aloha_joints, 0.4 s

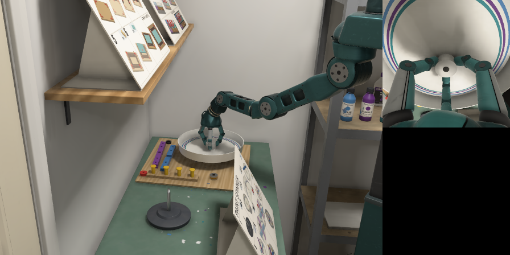R joints 11 49 40 11 -50 163, 679 -104 79, -1 0 -100, -100 -4 1, 36, tips 0 -27 152, 23 13 151, -22 13 151. Torso joints 757. Base. Camera -344 1258 869, 59 -71 -39, -76 -65 1
[0.197, 0.849, 0.697, 0.189, -0.878, 2.838, 0.24, 0.000, -0.027, 0.152, 0.023, 0.013, 0.151, -0.022, 0.013, 0.151, 0.757, 0.000, 0.000, 0.000]

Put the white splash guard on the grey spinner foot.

[0.197, 0.850, 0.691, 0.191, -0.872, 2.835, 0.14, 0.000, -0.005, 0.142, -0.002, -0.001, 0.137, 0.002, -0.001, 0.137, 0.794, 0.000, 0.000, 0.000]
